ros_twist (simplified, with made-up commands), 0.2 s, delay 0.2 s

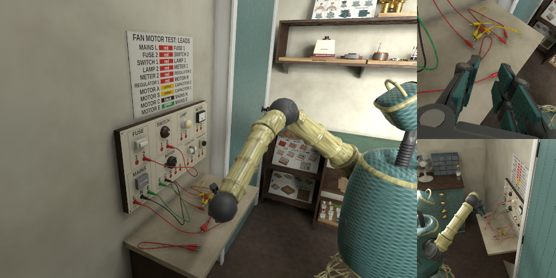R 708 116 918, 16 -79 -59, -98 -20 0, 29. Base. Camera 617 921 1500, 15 -93 -34, -99 -17 2

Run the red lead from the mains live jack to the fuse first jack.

twist: {linear: {x: -0.026, y: -0.127, z: -0.151}, angular: {x: -0.55, y: 0.00, z: -0.80}}
gripper: {position: 0.038}
cmd_vel: {linear: {x: 0.000, y: 0.000}, angular: {z: 0.00}}
